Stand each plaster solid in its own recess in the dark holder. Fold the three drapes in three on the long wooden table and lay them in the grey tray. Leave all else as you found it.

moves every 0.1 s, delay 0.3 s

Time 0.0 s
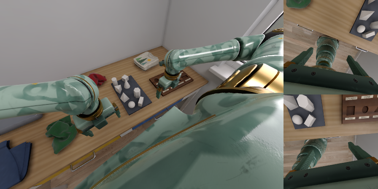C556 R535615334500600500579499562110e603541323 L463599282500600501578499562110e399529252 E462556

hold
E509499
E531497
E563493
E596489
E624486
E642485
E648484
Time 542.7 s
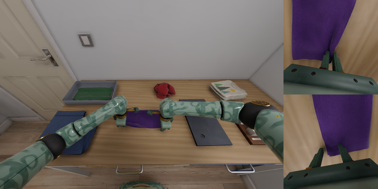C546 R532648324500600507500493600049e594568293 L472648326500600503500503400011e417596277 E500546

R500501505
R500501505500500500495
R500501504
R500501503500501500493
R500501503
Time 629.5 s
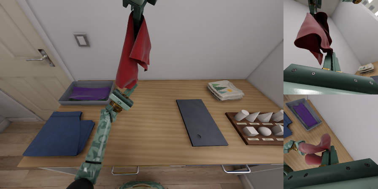C546 R498517351484581557541453578003e571497294 L492574341567441545574556464002e444615244 E500546

R515512497499494505500 L483492497491497514500e437489504
R514514497499494505500 L484491497491497513500
R512514497499494505500 L486490496490497513500
R512514496499494505500 L487490496490497513500
R511514496499494505500 L487489497491497513500
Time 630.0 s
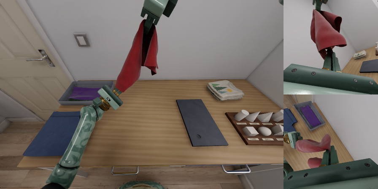C546 R506523350471579554536457583003e586506295 L483570340575467557561567458002e415611245 E500546

R511516496499494504500 L488488498491497514500
R509516496499494504500 L489488499490497514500
R508516495499494505500 L489488500490497514500
R506516495499494505500 L490488500490496513500
R506517495499494505500 L492487499490496513500
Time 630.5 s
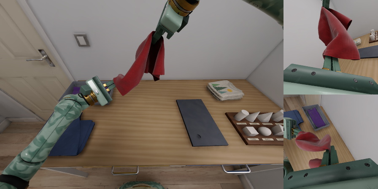C546 R512531348459577549530461587003e597516294 L476564339577495564547572449002e396600252 E500546

R505517495499494505500 L493487498490497514500
R504517495499494505500 L493487499490497514500
R502517494499494505500 L494487499490497514500
R502517494499494505500 L495487499490497514500
R501517494499494505500 L496487499490497514500
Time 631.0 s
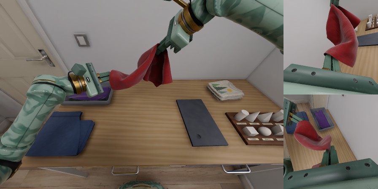C546 R515540346447573543524465590003e605527292 L472557338570526567532572439002e388585266 E500546

R500517494500493505500 L497487499490497513500
R499517494500493505500 L498486499490497513500
R498517494499494505500 L499486499490497514500
R497516494499494505500 L500486499490497514500
R496516493499494505500 L500486500491497514500
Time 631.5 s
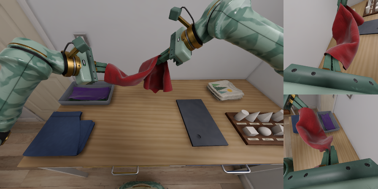C546 R515549343436568535516467593003e609537289 L470550338557553563519566427002e387564281 E500546

R495516493499494505500 L501486500491497514500
R494516493499494505500 L503486499490497514500
R493516493500494505500 L504487499490497514500
R493515493500494505500 L504487499491496514500
R492514493499494505500 L504487499491497513500
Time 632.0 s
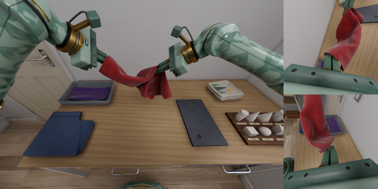C546 R513558340427563527509470595003e611547287 L470543338537575554508556417002e394541292 E500546

R492513494499495504500 L504488499492497512500
R493511495500496503500 L503490499493498510500
R495507496500497502500 L503492499495498507500
R498503497500498502500
hold
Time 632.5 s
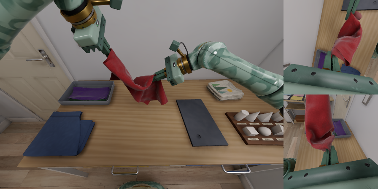C546 R509566337420557519502471596003e610554287 L473537337515589542501542409002e404521296 E500546

L499500499500500500500
hold
L500499500
hold
hold
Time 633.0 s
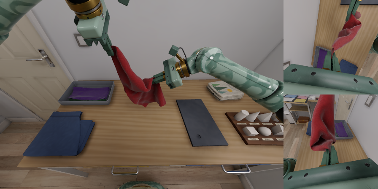C546 R508568336418555517500471596003e610556286 L473536337510591539501539408002e406518297 E500546

hold
hold
hold
hold
hold
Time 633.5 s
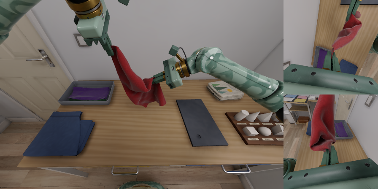C546 R508568336418555517500471596003e610556286 L473536337510591539501539408002e406518297 E500546

hold
hold
hold
hold
hold
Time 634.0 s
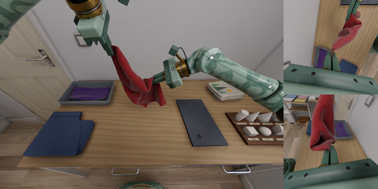C546 R508568336418555517500471596003e610556286 L473536337510591539501539408002e406518297 E500546

hold
hold
hold
hold
hold
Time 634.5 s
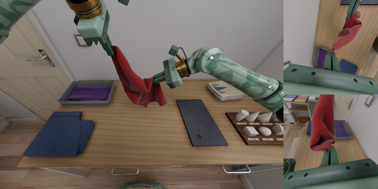C546 R508568336418555517500471596003e610556286 L473536337510591539501539408002e406518297 E500546

R500500499500500500522
hold
hold
hold
R501499500500500499516
R502499500
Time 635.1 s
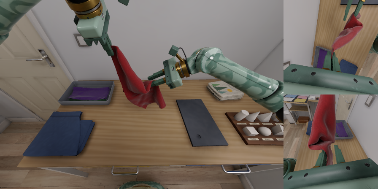C546 R508568336418555517500471596025e610556286 L473536337510591539501539408002e406518297 E500546

R506500499500500500500
R510504498
R515509498
R520514497
R520518497499499501500
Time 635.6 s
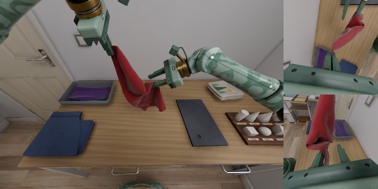C546 R510568336419556517500471596041e612556285 L473536337510591539501539408002e406518297 E500546

R517521497498499504500
R513523498497499506500
R509526498497498508500
R506528499497498508500
R505529498496498508500
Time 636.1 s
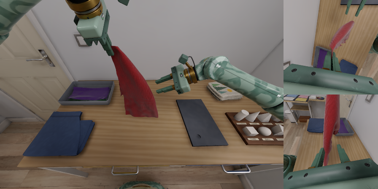C546 R519577335416553515500473596041e617562277 L473536337510591539501539408002e406518297 E500546

R505526498496498508500
R504523499497498507500e497515493
R503518499498498506500
R502514499499499504500
R502509499499500502500
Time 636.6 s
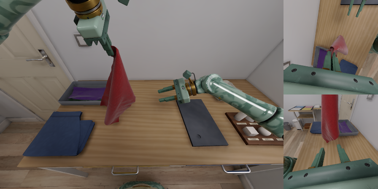C546 R523591334409541509500479598041e616572272 L473536337510591539501539408002e406518297 E500546

hold
hold
hold
hold
hold
